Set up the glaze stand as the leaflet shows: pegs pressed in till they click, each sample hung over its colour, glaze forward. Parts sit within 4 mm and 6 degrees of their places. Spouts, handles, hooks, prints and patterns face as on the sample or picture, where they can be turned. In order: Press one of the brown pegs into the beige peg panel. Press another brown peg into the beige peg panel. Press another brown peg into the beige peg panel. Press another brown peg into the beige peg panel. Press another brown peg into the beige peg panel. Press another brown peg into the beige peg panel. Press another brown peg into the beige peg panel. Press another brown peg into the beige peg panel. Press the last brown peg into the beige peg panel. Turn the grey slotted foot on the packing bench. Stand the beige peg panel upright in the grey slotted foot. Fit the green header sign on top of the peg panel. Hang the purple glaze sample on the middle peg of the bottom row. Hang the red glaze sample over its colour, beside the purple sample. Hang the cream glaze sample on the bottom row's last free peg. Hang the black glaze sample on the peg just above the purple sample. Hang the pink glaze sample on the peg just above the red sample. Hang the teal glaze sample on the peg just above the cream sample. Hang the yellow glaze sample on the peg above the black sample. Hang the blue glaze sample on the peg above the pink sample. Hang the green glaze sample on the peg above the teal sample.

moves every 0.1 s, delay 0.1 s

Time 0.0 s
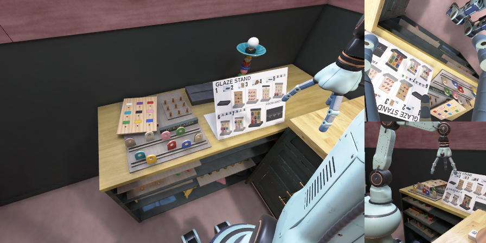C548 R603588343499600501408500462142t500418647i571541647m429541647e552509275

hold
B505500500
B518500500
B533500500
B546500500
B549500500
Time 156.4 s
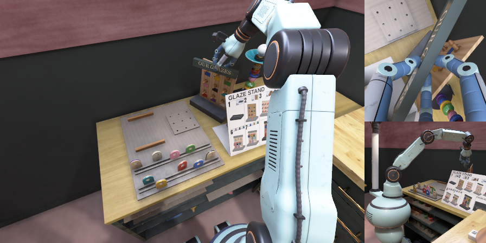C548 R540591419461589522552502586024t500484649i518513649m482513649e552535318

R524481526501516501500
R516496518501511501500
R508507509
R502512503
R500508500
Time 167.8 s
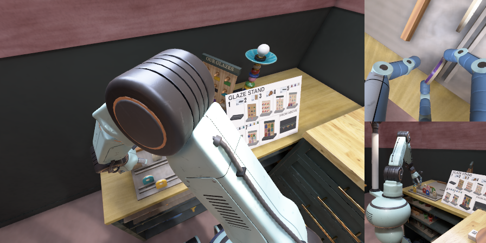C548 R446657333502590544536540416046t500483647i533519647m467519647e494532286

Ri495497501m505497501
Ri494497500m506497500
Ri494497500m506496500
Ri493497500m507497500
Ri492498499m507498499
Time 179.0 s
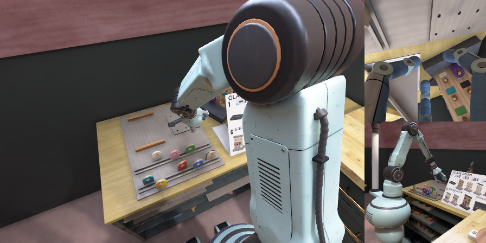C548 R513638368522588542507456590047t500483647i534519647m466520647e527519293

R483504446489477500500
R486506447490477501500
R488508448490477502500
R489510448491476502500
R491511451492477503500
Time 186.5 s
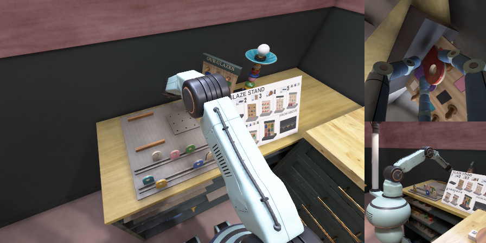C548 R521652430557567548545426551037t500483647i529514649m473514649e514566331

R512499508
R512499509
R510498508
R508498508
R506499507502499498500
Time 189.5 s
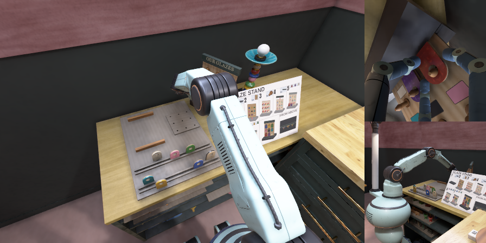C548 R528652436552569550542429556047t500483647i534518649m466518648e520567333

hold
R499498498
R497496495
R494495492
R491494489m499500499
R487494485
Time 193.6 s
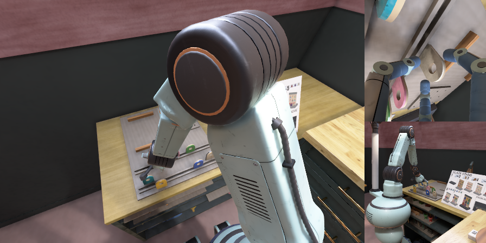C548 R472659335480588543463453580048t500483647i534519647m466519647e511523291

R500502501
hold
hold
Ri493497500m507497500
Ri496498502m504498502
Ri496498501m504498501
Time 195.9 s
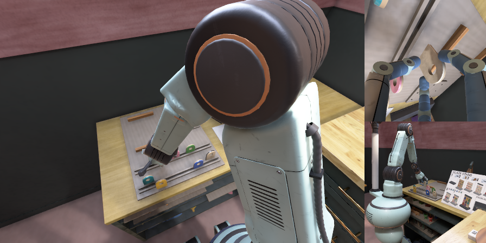C548 R472649336481588543463453580038t500483647i529514649m471514650e517518285

R520494542506517498500
R526501550507521497500
R530504552507522497500
R533505550508522497500
R536505548509522497500
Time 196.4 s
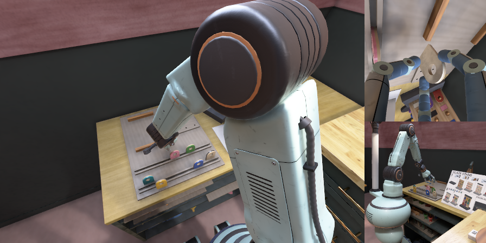C548 R483646357498584553486447583038t500483647i529514649m471514650e518520290

R539505546510521497500
R541504544511521498500
R544504543511521498500
R545504540511521497500
R546504537512520497500
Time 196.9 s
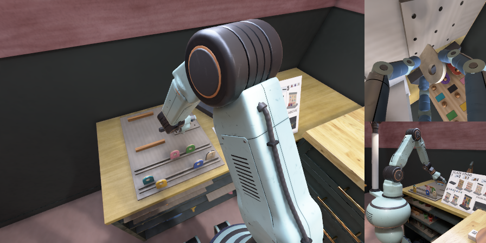C548 R505649382524574562515434573038t500483647i529514649m471514650e516529304

R549503535513520497500
R550503532512519497500
R551503530512518497500
R545504525511514497500
R536504520508510498500
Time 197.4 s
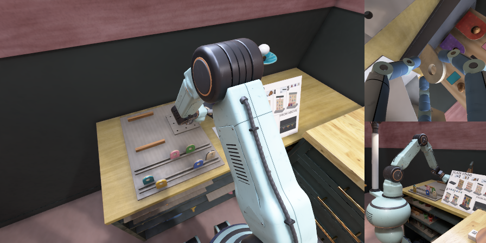C548 R532650400551559562533420549038t500483647i529514649m471514650e520540317

R526505517505506499500
R516505514
R508504509
R502501503
hold
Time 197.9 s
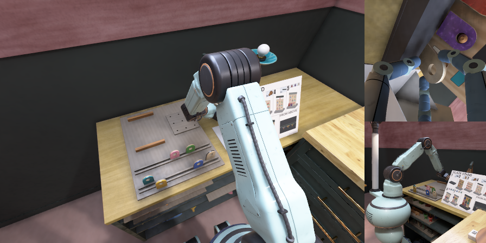C548 R545652408558554561537416539038t500483647i529514649m471514650e523547324

hold
R505499503500500499500
R509498507
R510498509499501499500
R508498508
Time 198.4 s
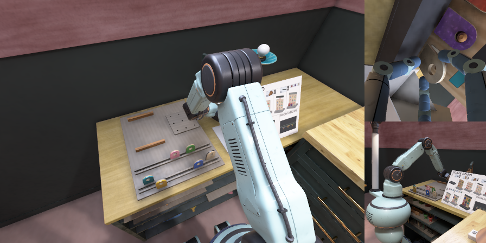C548 R548652410559553561536415539038t500483647i529514649m471514650e524547324

R507499507500500500500
R506499506
R506500506502499498500
R506501505505499496500
R505502504507500494500
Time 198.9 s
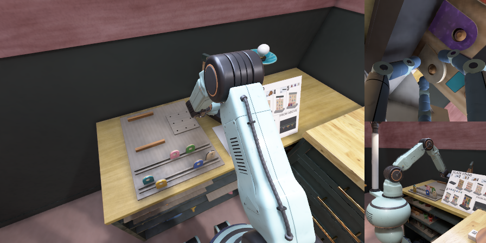C548 R551651414560551562534414538038t500483647i529514649m471514650e526549326

R504502502507500493500
R501502501506499494500
R500501501
R499498500494500505500
R499496498486501513500
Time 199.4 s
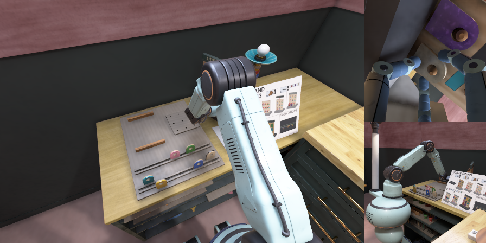C548 R553652415563541566527409532038t500483647i529514649m471514650e525554329

R498495498484500516500
R498496500486500514500
R499498501492500508500
R499500501
R500502500499500500500
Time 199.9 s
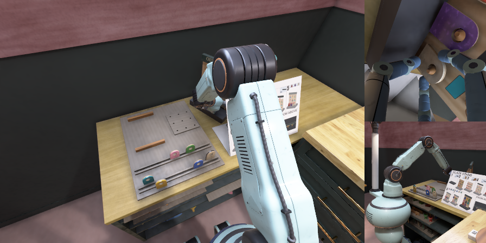C548 R551651414551567554545425549038t500483647i529514649m471514650e530545324

hold
hold
hold
hold
Ri507504500m493504500
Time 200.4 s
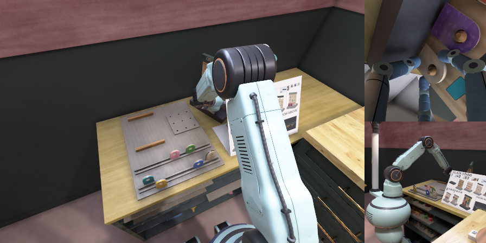C548 R551651414552567554544426550038t500483647i529514649m471514650e530545324

hold
hold
Ri504503499m496503499
Ri500501499m500501499
hold
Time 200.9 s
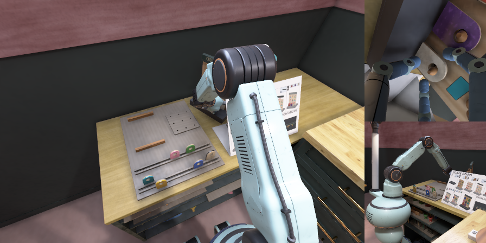C548 R551651414552567554544426550049t500483647i535518649m464518649e530545324

hold
Ri499500499m501500499
Ri499501499m501501499
Ri500501499m501501499
Rm500501499
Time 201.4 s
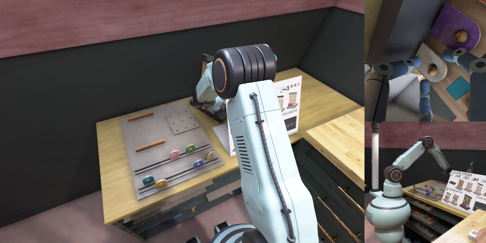C548 R551651414552567554544426550047t500483647i534519648m466519648e530545324

hold
hold
R498498498
R495496496
R492494493
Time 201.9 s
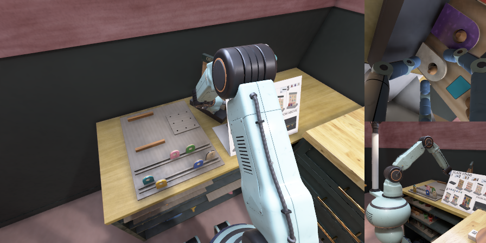C548 R551651414552567554544425550048t500483647i534519647m466519647e530545324

R490494491
R486494487
R482495483500500501500
R482498485500499506500
R483501490500497511500
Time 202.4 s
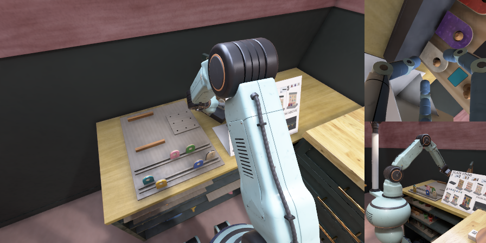C548 R545648408551567554545426550048t500483647i534519647m466519647e527540320

R485504495500496518500
R485505498500496524500
R483503497499495527500
R482500494498495527500
R482495491498495526500
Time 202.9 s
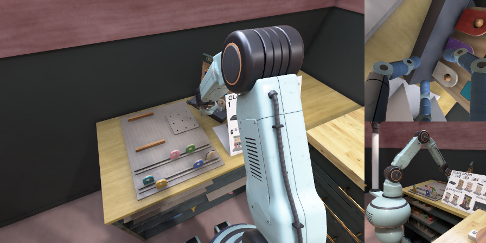C548 R533650404517581556566448554048t500483647i534519647m466519647e532534315

R481491490498495526500
R480488485497496525500
R480485481495497525500
R479483474492497524500
R479481469490498523500
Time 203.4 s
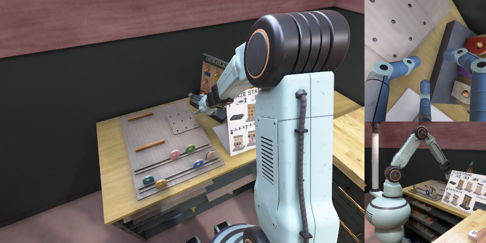C548 R521643397475582551578486561048t500483647i534519647m466519647e539527309

R480480463487501521500
R481481457484503519500
R485486453481504514500
R489490450478506509500
R494495451477510502500
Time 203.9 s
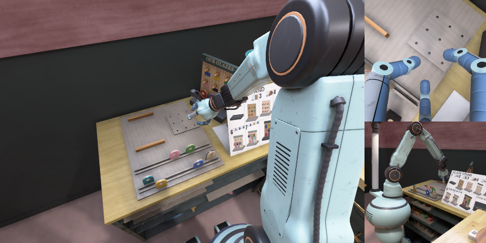C548 R511634376451580534579525556048t500483647i534519647m466519647e542519298

R499498454478512496500
R504499460482514492500
R508500467485516490500
R509500475488518489500
R510500481490519489500
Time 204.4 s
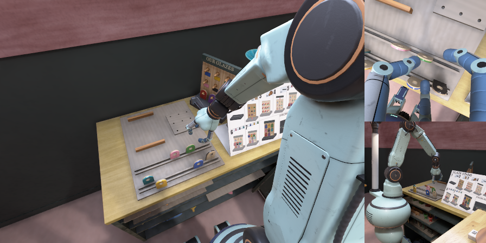C548 R513633351464592513592533520048t500483647i534519647m466519647e540513285

R509500487491521491500
R508501492491522492500
R508503496490522492500
R507504499489522493500
R506505502489522494500
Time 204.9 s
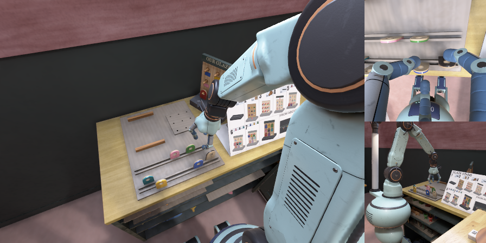C548 R518634346484598506596517478048t500483647i534519647m466519647e539511281

R506506504489522494500
R507508504487521494500
R507509505486521494500
R507509506486520494500
R507509505486519494500
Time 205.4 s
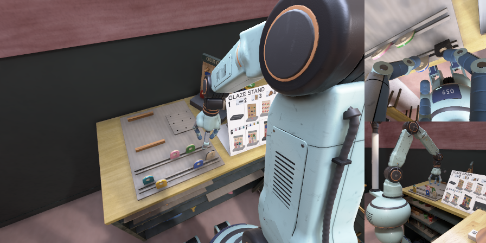C548 R522638347493599487580497441048t500483647i534519647m466519647e537516292

R507510505486519494500
R508510504486519493500
R508510504486519491500
R508510504486518490500
R508510503488516491500
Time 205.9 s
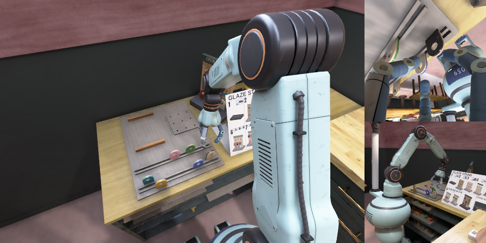C548 R526643349498593462553469421048t500483647i534519647m466519647e536526307

R507510501490513492500
R504513499494508495500
R502516497497504498500
R501511497
hold
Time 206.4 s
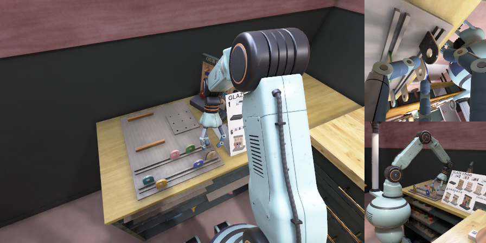C548 R529650348499587450535454418048t500483647i534519647m466519647e536535317

hold
hold
R499509499500494500500
R499516497500489500500
R499517496500491500500
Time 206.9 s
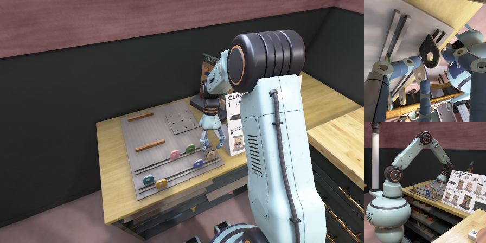C548 R528653348502587450540454421048t500483647i534519647m466519647e535536318

R500515496
R500513497500499500500
R500510498
R500507498
R500505499
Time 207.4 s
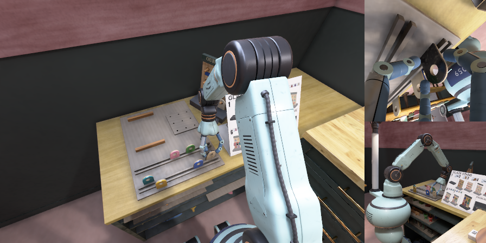C548 R529660346505587450544454423048t500483647i534519647m466519647e534540321

hold
hold
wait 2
Ri493496500m507496500
Ri495498501m505498501
Ri495498501m505498501
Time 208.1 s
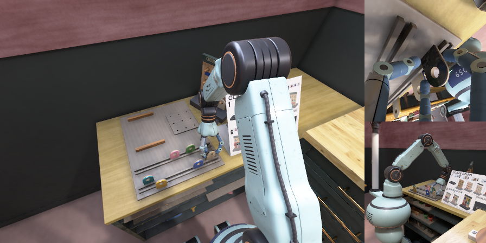C548 R529661346505587451544454423046t500483647i533519647m467519647e534540322

Ri495497501m505497501
hold
Ri495497501m505497501
Ri493497500m507497500
Rm507498499
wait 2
R500498499
